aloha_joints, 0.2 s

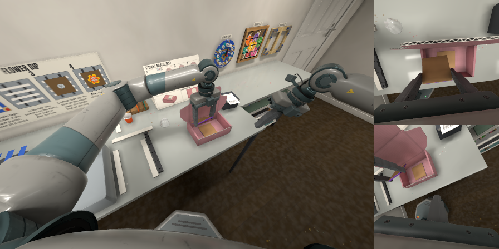R joints 84 63 -78 116 -82 78 -128, 546 -274 988, 9 34 -94, 3 -94 -34, 0. L joints 80 12 -76 91 -98 99 -67, 596 -29 938, -2 -4 -100, 59 -81 2, 89. Torso joints 690. Base. Camera 134 6 1413, 66 7 -75, 11 -99 0
[1.391, 0.212, -1.330, 1.590, -1.716, 1.734, -1.172, 0.70, 1.470, 1.100, -1.362, 2.032, -1.427, 1.367, -2.238, 0.00, 0.690, 0.000, 0.000, 0.000]

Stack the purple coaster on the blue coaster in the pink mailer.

[1.417, 0.079, -1.379, 1.364, -1.763, 1.710, -1.337, 0.63, 1.471, 1.099, -1.362, 2.033, -1.426, 1.367, -2.237, 0.00, 0.690, 0.000, 0.000, 0.000]
